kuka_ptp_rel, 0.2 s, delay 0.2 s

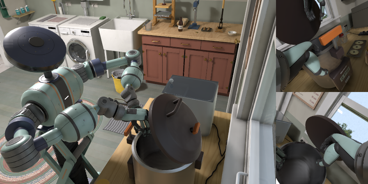R joints 119 44 -102 116 55 -56 70, 598 -94 389, 39 12 -91, 86 29 41, 41, tips 15 19 124, 21 75 126, 4 76 126, -12 75 122. L joints 98 44 -101 125 41 -44 78, 516 19 236, 16 -33 -93, -82 47 -31, 55, tips 14 -14 124, 21 -85 125, 4 -83 125, -12 -83 122. Torso joints 472. Camera 846 -780 1061, -32 77 -55, 94 34 -6

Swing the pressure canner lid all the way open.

R: PTP_REL {A1 0.59, A2 -2.05, A3 -0.16, A4 -6.15, A5 2.74, A6 2.55, A7 -4.03}
R: GRIP(41.5)
R: SET_ring({ring_x -0.4, ring_y 1.3, ring_z -0.1})
L: PTP_REL {A1 -0.15, A2 0.03, A3 -0.03, A4 -0.01, A5 -0.20, A6 0.05, A7 0.04}
L: GRIP(39.3)
L: SET_index({index_x 0.6, index_y 1.7, index_z -0.8})
L: SET_middle({middle_x -0.5, middle_y 1.5, middle_z 0.0})
L: SET_ring({ring_x 0.0, ring_y 0.6, ring_z -0.9})
SET_torso({t1 1.0})
